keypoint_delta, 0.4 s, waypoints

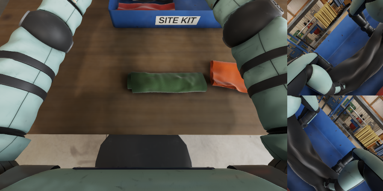R 64 312 581, -5 99 10, -8 -10 99, 4, tips 14 19 104, 17 35 103, 6 36 105. L -60 313 578, 5 99 10, -8 10 -99, 2, tips 12 -23 104, 18 -37 104, 3 -37 105. Base. Head 0 55. Camera 339, 0 95 31, 100 0 0

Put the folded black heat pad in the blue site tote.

R500504502503503462497496536t499489501i501534504m498532502 L500502502497505462503497539t500514501i501468502m500470501 B500500500
